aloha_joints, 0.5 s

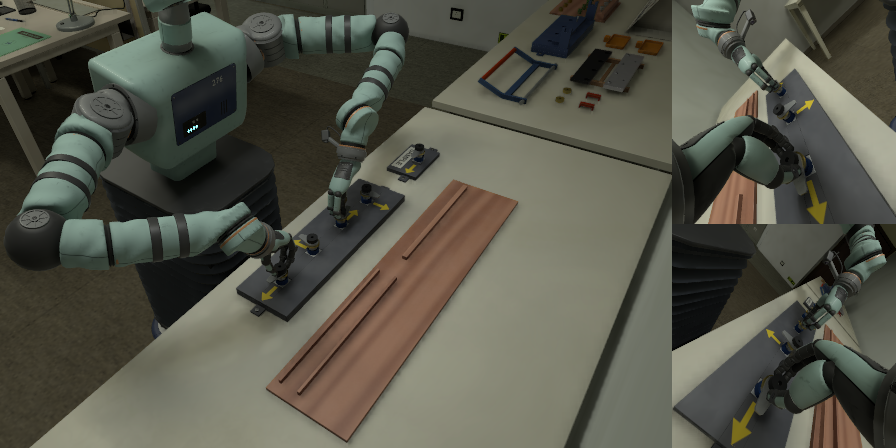R joints 72 74 -70 116 121 -56 -27, 436 -158 52, -1 -1 -100, 1 100 -1, 17, tips 12 25 104, 20 55 105, 5 55 105. L joints 89 61 -87 120 89 -43 19, 434 57 52, 0 1 -100, -26 96 1, 17, tips 13 -26 104, 20 -55 105, 5 -56 105. Torso joints 180. Base. Camera 991 -681 795, -47 60 -65, 81 58 -5
[1.549, 1.064, -1.510, 2.099, 1.549, -0.755, 0.327, 0.21, 0.013, -0.026, 0.104, 0.020, -0.055, 0.105, 0.005, -0.056, 0.105, 1.255, 1.287, -1.214, 2.021, 2.119, -0.982, -0.467, 0.22, 0.012, 0.025, 0.104, 0.020, 0.055, 0.105, 0.005, 0.055, 0.105, 0.180, 0.000, 0.000, 0.000]

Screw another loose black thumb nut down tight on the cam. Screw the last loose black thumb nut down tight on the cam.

[1.491, 0.856, -1.350, 1.691, 2.470, -1.367, -0.907, 0.04, 0.013, -0.029, 0.103, 0.020, -0.054, 0.104, 0.005, -0.053, 0.104, 1.216, 1.317, -1.242, 2.356, 1.112, -1.108, 1.262, 0.04, 0.014, 0.028, 0.103, 0.020, 0.054, 0.105, 0.005, 0.053, 0.104, 0.180, 0.000, 0.000, 0.000]
